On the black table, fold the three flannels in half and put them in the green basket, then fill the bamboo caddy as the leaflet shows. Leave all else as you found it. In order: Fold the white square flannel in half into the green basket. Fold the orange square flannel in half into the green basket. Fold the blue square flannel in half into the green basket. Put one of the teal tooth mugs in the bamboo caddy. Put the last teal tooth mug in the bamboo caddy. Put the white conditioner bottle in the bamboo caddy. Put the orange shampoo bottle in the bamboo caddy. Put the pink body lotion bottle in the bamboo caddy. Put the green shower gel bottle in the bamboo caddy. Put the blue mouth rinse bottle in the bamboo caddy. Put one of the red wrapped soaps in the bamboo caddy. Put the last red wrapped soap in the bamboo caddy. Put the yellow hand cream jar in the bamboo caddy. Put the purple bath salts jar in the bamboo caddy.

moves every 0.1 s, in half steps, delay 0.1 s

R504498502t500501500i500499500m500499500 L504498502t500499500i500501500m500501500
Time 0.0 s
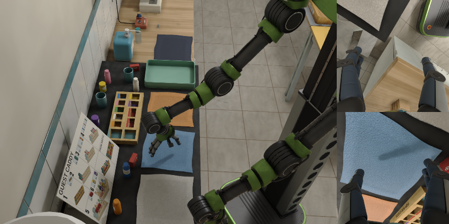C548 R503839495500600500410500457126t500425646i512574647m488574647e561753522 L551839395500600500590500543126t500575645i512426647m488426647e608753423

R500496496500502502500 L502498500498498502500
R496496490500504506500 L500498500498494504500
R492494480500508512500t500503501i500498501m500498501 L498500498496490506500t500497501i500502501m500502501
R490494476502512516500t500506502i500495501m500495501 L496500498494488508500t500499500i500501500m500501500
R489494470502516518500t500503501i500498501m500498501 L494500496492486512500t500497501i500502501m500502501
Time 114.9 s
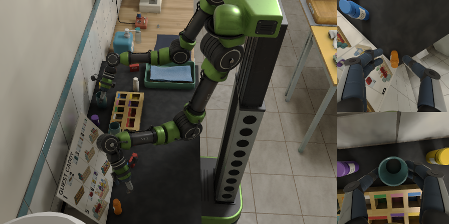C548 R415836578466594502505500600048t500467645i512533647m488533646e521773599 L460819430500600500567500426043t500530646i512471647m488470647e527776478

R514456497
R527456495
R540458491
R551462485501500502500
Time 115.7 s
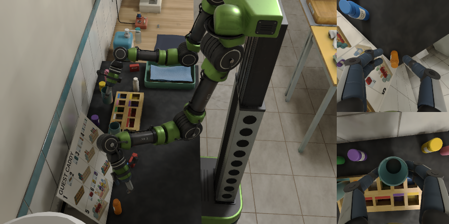C548 R428824573465594503505499600048t500467645i512533647m488533646e536777598 L461819430500600500567500426043t500530646i512471647m488470647e527776478

R574500469500498500500
R572502465
R569502460501496497500
R566504453500496496500
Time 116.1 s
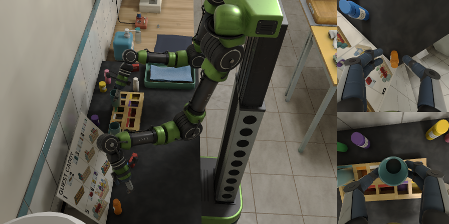C548 R438824569465594502505499600048t500467645i512533647m488533646e544779598 L461819430500600500567500426043t500530646i512471647m488470647e527776478

R559504445500496496500
R551504438500496496500
R543502435
R539500435
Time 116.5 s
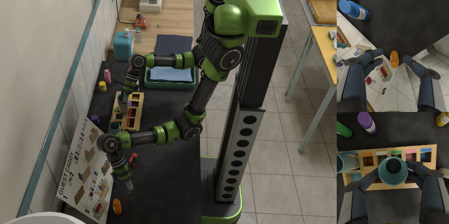C548 R450825558467594502502499600048t500467645i512533647m488533646e552780598 L461819430500600500567500426043t500530646i512471647m488470647e527776478

R538500438500498500500
R535498437
R534498440498496501500
R533496441
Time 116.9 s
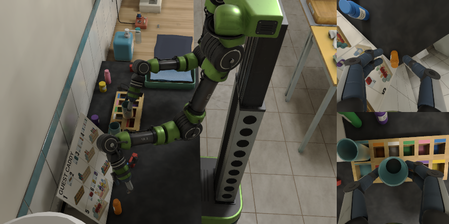C548 R455826548467594502501498600048t500467645i512533647m488533646e553780598 L460819430500600500567500426043t500530646i512471647m488470647e527776478

R529498442497496504500
R524498445
R517500449
R507502452
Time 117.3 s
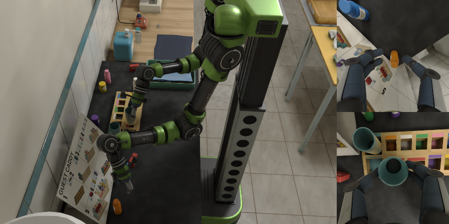C548 R460826537466594500499499600048t500467645i512533647m488533646e553780598 L461819430500600500567500426043t500530646i512471647m488470647e527776478

R500504457499498498500
R496504462
R496504466
R495502469
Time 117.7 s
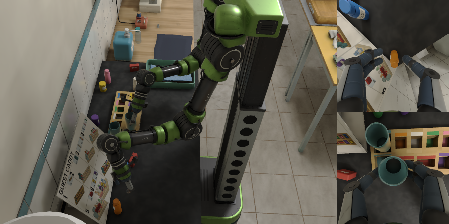C548 R460827529466594500499499600048t500467645i512533647m488533646e549779595 L460819430500600500567500426043t500530646i512471647m488470647e527776478

R497502472
R496500475
R497500477
R497500481500498500500
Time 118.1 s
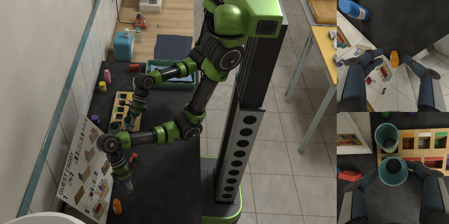C548 R459827524466594500499499600048t500467645i512533647m488533646e547779593 L460819430500600500567500426043t500530646i512471647m488470647e527776478

hold
R500498496
hold
hold
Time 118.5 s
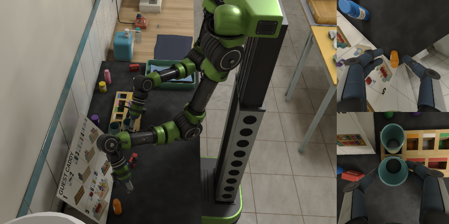C548 R458827522467594500498499600048t500467645i512533647m488533646e546779591 L460819430500600501567500426043t500530646i512471647m488470647e527776478

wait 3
R502498504
hold
hold
R504502503
R503506501
R503508501
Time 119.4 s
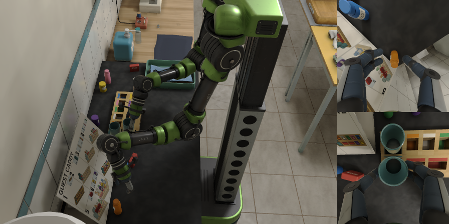C548 R458828522467594500498499600048t500467645i512533647m488533646e546779591 L460819430500600501567500426043t500530646i512471647m488470647e527776478

R503510501
R503510501
R504512503
R503514501
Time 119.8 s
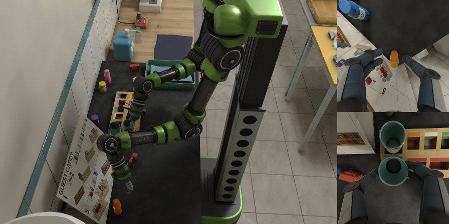C548 R458830522467594500498499600048t500467645i512533647m488533646e546779591 L460819430500600501567500426043t500530646i512471647m488470647e527776478

R504516503
R503516501
R501516502
R501516502
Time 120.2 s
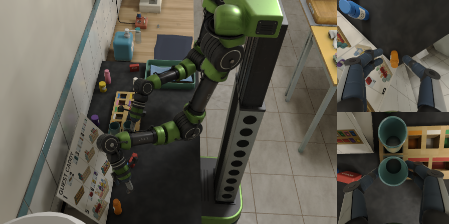C548 R458833522467594500498499600048t500467645i512533647m488533646e546779591 L461819430500600501567500426043t500530646i512471647m488470647e527776478

R501514502
R504514503
R504512503
hold
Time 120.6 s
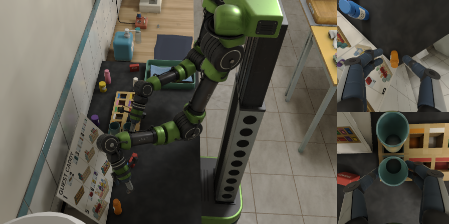C548 R458836522467594500498499600048t500467645i512533647m488533646e546779591 L460819430500600501567500426043t500530646i512471647m488470647e527776478

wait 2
Rt500506499i500495499m500495499
Rt500501500i500500501m500500501
Rt500498500i500501500m500501500
Rt500497500i500503500m500503500
Rt500496500i500504500m500504500
R501500502t500492500i500508500m500508500
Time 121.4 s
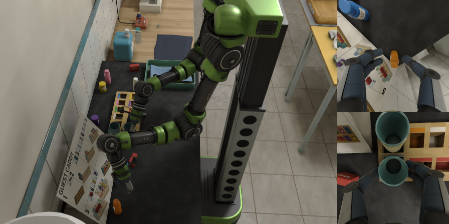C548 R458836522467594500498499600053t500465645i512535647m488535646e546779591 L461819430500600501567500426043t500530646i512471647m488470647e527776478

Rt500492500
hold
hold
hold
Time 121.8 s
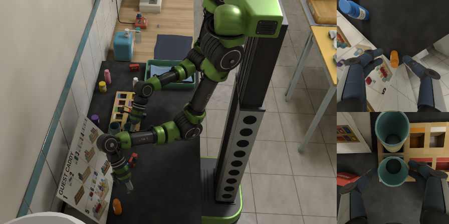C548 R458837522467594500498499600068t500457645i512542647m488542646e546779591 L461819430500600501567500426043t500530646i512471647m488470647e527776478

R503494501
R501484502
R501474502500502500500
R501468502
R502464504
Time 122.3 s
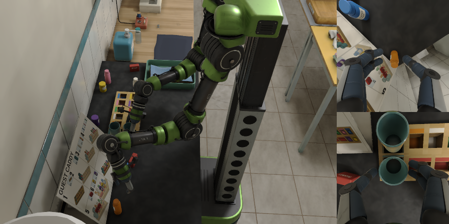C548 R458834522467594500498499600069t500457645i512542647m488542646e546779591 L461819430500600501567500426043t500530646i512471647m488470647e527776478

R504458503
R505456509500498500500t500501500
R507456519
R508464538501498497500t500503500i500498500m500498500
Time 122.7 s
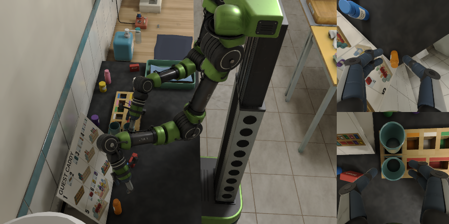C548 R458827522467594500498499600068t500457645i512542647m488542646e546779592 L461819430500600501567500426043t500530646i512471647m488470647e527776478

R510472558501500493500t500501500i500499500m500499500
R510482576502502490500t500502500i500498500m500498500
R507490588503504487500t500506500i500495500m500495500
R505494597503504485500t500502500i500499500m500499500
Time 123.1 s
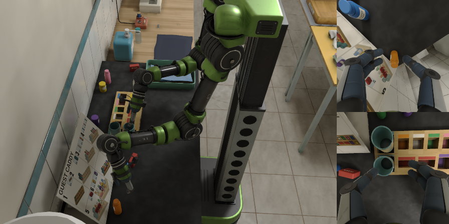C548 R460823532470596500498499600065t500459645i512541647m488541646e549779595 L461819430500600501567500426043t500530646i512471647m488470647e527776478

R502496600503504483500t500506500i500496500m500496500
R500496601501502484500t500501500i500499500m500499500
R498494602500502487500t500505500i500496500m500496500
R499494604498502487500t500501500i500499500m500499500
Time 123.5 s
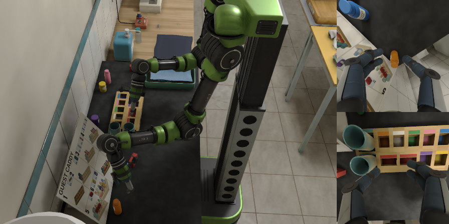C548 R460822549480598502500498600057t500463645i512538647m488538647e551780598 L461819430500600501567500426043t500530646i512471647m488470647e527776478

R500494606499502489500t500505500i500496500m500496500
R502496605499500489500t500501500i500499500m500499500
R505496603500500491500t500504500i500496500m500496500
R505498603500500491500t500499500
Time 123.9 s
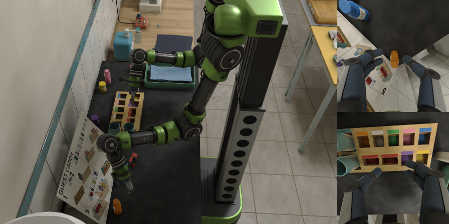C548 R460821567486599500500500600051t500467645i512535647m488535647e552780599 L461819430500600501567500426043t500530646i512471647m488470647e527776478

R506500600501502493500t500503500
R506502596503502492500t500499500
R505504589503502492500
R502506582503502492500t500499500i500499500m500499500
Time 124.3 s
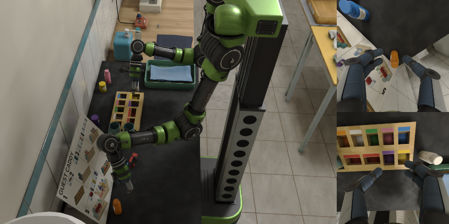C548 R460821582490600500501500600048t500468645i512533647m488533647e552780600 L461819430500600501567500426043t500530646i512471647m488470647e527776478

R500506574501502493500
R498506566501500493500t500502500i500498500m500498500
R499506559502500495500t500506499i500495499m500496499
R498506553502500495500t500502500i500498500m500498500
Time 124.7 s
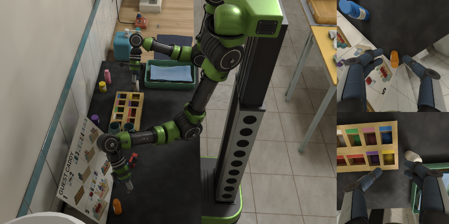C548 R460823596495600500502500600047t500468645i512531647m488531647e548779602 L461819430500600500567500426043t500530646i512471647m488470647e527776478

R500506547500502496500t500499500i500500499m500500501
R500504543500502496500t500498501i500501500m500501500
R500504540
R500502536500500496500
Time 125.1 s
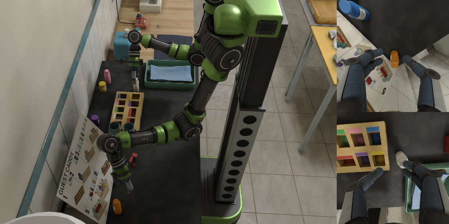C548 R460824605498600501502500600045t500469645i512530646m488530647e545779603 L461819430500600500567500426043t500530646i512471647m488470647e527776478

R501502533
R499500525
hold
R503500505
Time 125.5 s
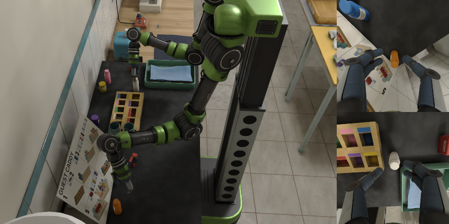C548 R460824609500600500502500600045t500469646i512530646m488531646e543779604 L461819430500600500567500426043t500530646i512471647m488470647e527776478

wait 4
R502500499
hold
hold
R504506500
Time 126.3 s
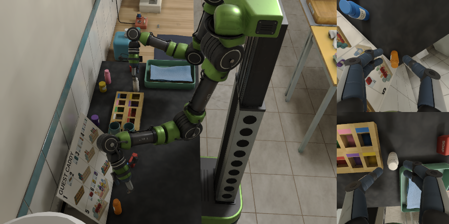C548 R460824610500600501502499600045t500469646i512530646m488531646e543779604 L461819430500600500567500426043t500530646i512471647m488470647e527776478

R504514500
R504522500
R503526501
R503526501
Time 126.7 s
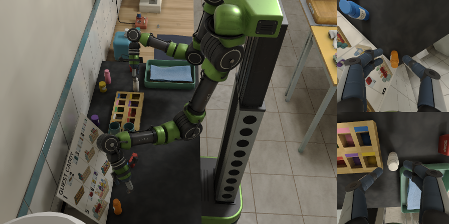C548 R460827610500600500502500600045t500469646i512530646m488531646e544779604 L461819430500600500567500426043t500530646i512471647m488470647e527776478

R503524501
R503520501
R501516502
hold
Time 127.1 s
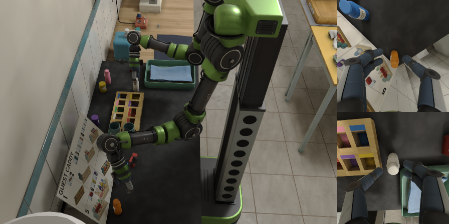C548 R460831610500600500502500600045t500469646i512530646m488531646e544779604 L461819430500600500567500426043t500530646i512471647m488470647e527776478

hold
R503500501
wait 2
Rt500505500i500495500m500496500
hold
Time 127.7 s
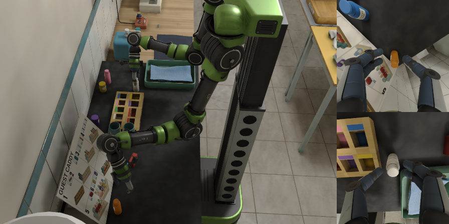C548 R460832610500600501502499600043t500470646i512530646m488530646e544779604 L461819430500600500567500426043t500530646i512471647m488470647e527776478

Rt500505500m500496500
Rt500505500i500495500m500496500
Rt500505500i500495500m500496500
Rt500505500m500496500
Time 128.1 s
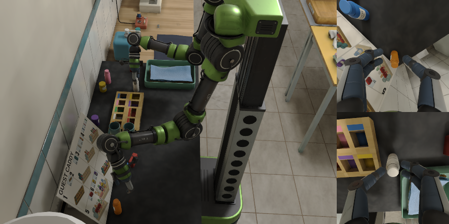C548 R460832610500600501502499600031t500476646i512523646m488525646e544779604 L461819430500600500567500426043t500530646i512471647m488470647e527776478

Rt500505500i500495500m500496500
Rt500505500i500496500m500496500
Rt500505500i500496500m500496500
Rt500505500i500495500m500496500
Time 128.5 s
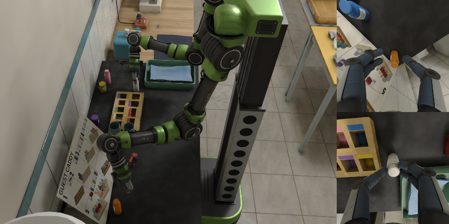C548 R460832610500600501502500600021t500482646i512519646m488520646e544779604 L461819430500600500567500426043t500530646i512471647m488470647e527776478

Rt500501500m500496500
Ri500501500m500496501
Rm500496500
Rt500503499i500498499m500501500
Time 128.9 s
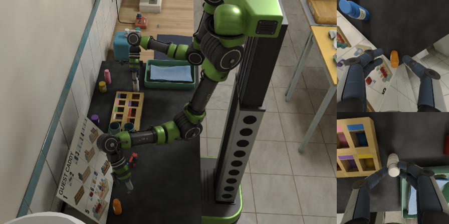C548 R460832610500600501502499600019t500482646i512519647m488517647e544779604 L461819430500600500567500426043t500530646i512471647m488470647e527776478

Rt500507498i500495499m500498499
Rt500509497i500493498m500496498
Rm500494498
Ri500493498
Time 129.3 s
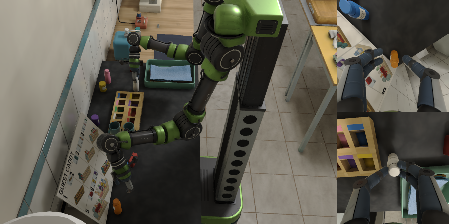C548 R460832610500600501502499600017t500484645i512518647m488518646e544779604 L461819430500600500567500426043t500530646i512471647m488470647e527776478

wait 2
R502490499499500498500m500494498
R502478499i500492498
R500468500t500507497
R501462502499498503500
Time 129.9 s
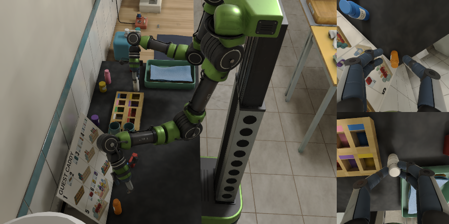C548 R460831610501600500502500600016t500484645i512518647m488517646e544779604 L461819430500600500567500426043t500530646i512471647m488470647e527776478

R500460500503492510500t500508497
R503460496504482516500i500492497m500493498
R504468491505474522500t500509497i500491497
R508476485506466524500
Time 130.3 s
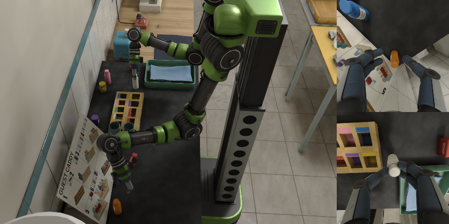C548 R460824609494600501496498600016t500484645i512517647m488517646e545779603 L460819430500600500567500426043t500530646i512471647m488470647e527776478

R509484482507464526500
R507488478507462526500
R507490478507464526500
R506492477507464526500
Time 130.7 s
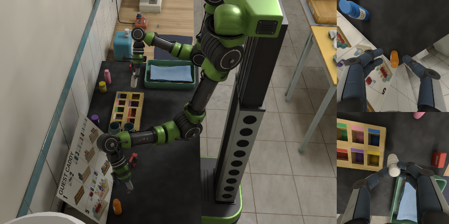C548 R460821606479598502475492597016t500484645i512517647m488517646e551780602 L461819430500600500567500426043t500530646i512471647m488470647e527776478

R506492477508464525500
R506494477510464524500
R508494476512464523500
R508496476514462522500
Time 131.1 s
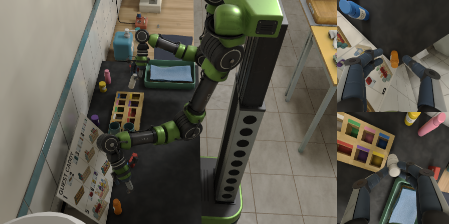C548 R461820602464593501457483589016t500484645i512517647m488517646e557780600 L461819430500600500567500426043t500530646i512471647m488470647e527776478

R509496478515462521500
R509496478517462520500
R509498478517464520500
R507498478518464518500
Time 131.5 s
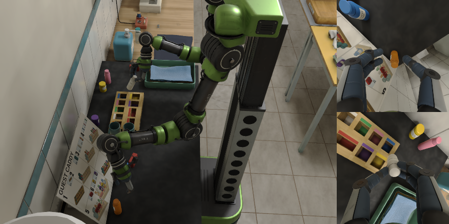C548 R461819598452588500442468575016t500484645i512517647m488517646e563780599 L461819430500600500567500426043t500530646i512471647m488470647e527776478

R505498479518462518500
R502498479517462516500
R502498479519462515500
R502498477518462513500
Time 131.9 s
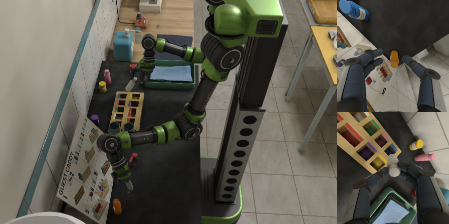C548 R461819594444583497431455556016t500484645i512517647m488517646e566779600 L461819430500600500567500426043t500530646i512471647m488470647e527776478

R499498476520460512500
R496498475519460511500
R495500473521460510500
R495500473522462509500
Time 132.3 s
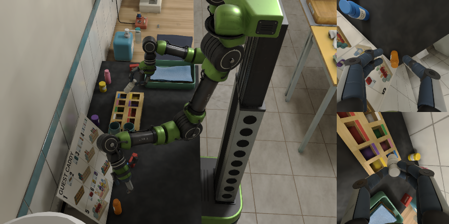C548 R461819590439579493424444533016t500484645i512517647m488517646e566779600 L461819430500600500567500426043t500530646i512471647m488470647e527776478

R495500473524462508500
R494500471524462508500
R494500471524462508500
R495500473523464506500
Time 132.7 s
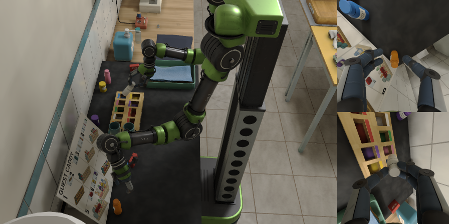C548 R460819585438578490422438510016t500484645i512517647m488517646e566779601 L460819430500600500567500426043t500530646i512471647m488470647e527776478

R497498481515476503500
R500498491508488503500
hold
hold
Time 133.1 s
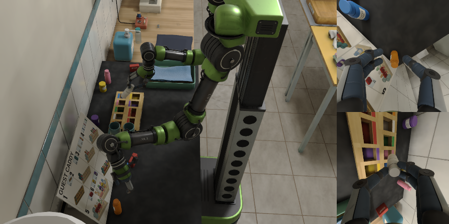C548 R459819581437577488424436490016t500484645i512517647m488517646e564780601 L460819430500600500567500426043t500530646i512471647m488470647e527776478

hold
hold
R500498491508488503500
R497498481517476503500
R495498473522466504500t500508497i500490496m500492497
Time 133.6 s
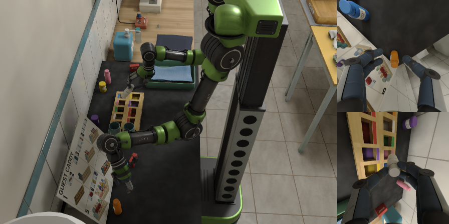C548 R459819581437577488425436486016t500484645i512517647m488517646e564780602 L461819430500600500567500426043t500530646i512471647m488470647e527776478

R494498471525462505500
R494498471525462505500
R495498473524462503500
R493498474523462502500
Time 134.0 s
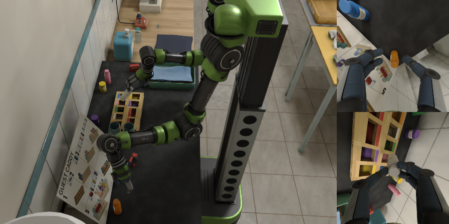C548 R457819575438577485432438461016t500484645i512517646m488516646e561780601 L460819430500600500567500426043t500530646i512471647m488470647e527776478

R492498475524462499500
R490498476524462499500
R488500477526462498500
R488500477525462496500
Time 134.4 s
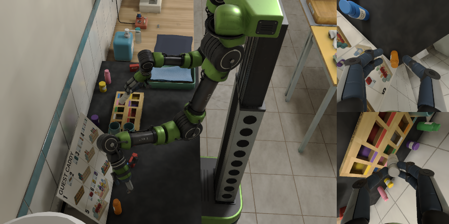C548 R455819571442580483444446438016t500484645i512517646m488516646e557780600 L461819430500600500567500426043t500530646i512471647m488470647e527776478

R485500476525464496500
R485498474526464493500
R483498475525464492500
R482498473526464489500
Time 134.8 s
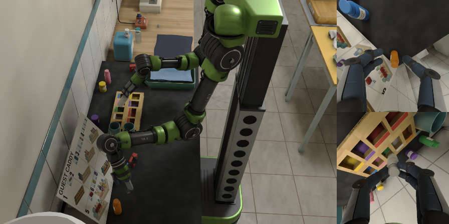C548 R453819566448584483458458419016t500484645i512517646m488516646e551780597 L461819430500600500567500426043t500530646i512471647m488470647e527776478

R482500473525464487500
R479500472522464486500
R480500474521464485500
R480502474519464481500
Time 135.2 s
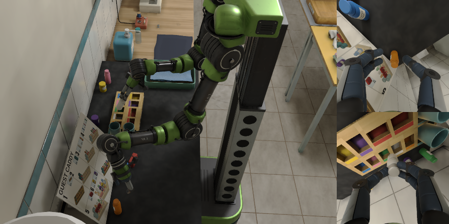C548 R450820562457589486472472408016t500484645i512517646m488516646e545779594 L460819430500600500567500426043t500530646i512471647m488470647e527776478

R481504476519464479500
R479504477516466478500
R480506479513468478500
R481504481513470478500
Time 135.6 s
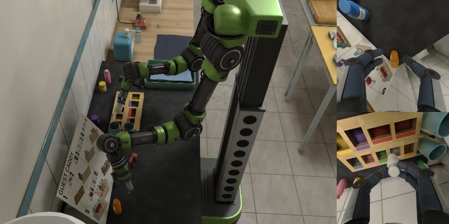C548 R446821557473596489492486401016t500484645i512517646m488516646e534776587 L460819430500600500567500426043t500530646i512471647m488470647e527776478

R483504484511472478500
R484504486510474479500
R487502488509478482500
R490502489507480483500
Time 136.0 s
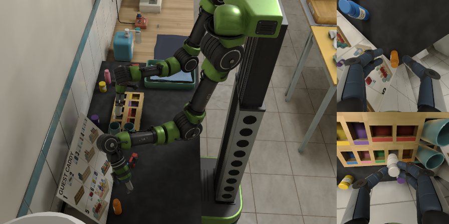C548 R443822554486599492506492400016t500484645i512517646m488516646e527773583 L460819430500600500567500426043t500530646i512471647m488470647e527776478

R491500491506482486500
R492500493504484487500
R495498494503488489500
R498498496503492492500
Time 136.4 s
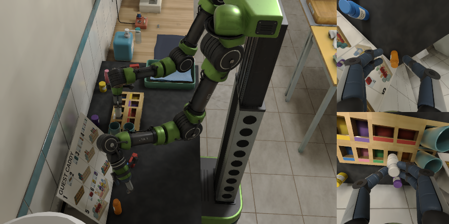C548 R441822552498600495518496402016t500484645i512517646m488516646e521770580 L461819430500600501567500426043t500530646i512471647m488470647e527776479

hold
hold
hold
hold
hold
